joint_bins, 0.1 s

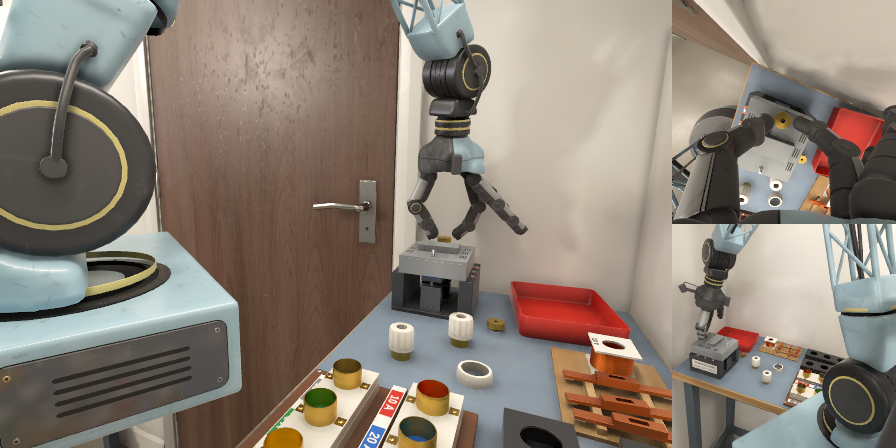R joints -2 19 3 119 11 34 35, 643 81 138, 15 14 -98, 78 -63 3, 25, tips 0 -26 176, 30 124 157, 0 23 178, -30 125 157. Torso joints 479. Camera 88 -397 264, 53 83 -17, 84 -54 0

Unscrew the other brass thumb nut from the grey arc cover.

118 129 119 124 122 134 156 41 128 128 128 128 128 128 128 128 128 128 128 128 128
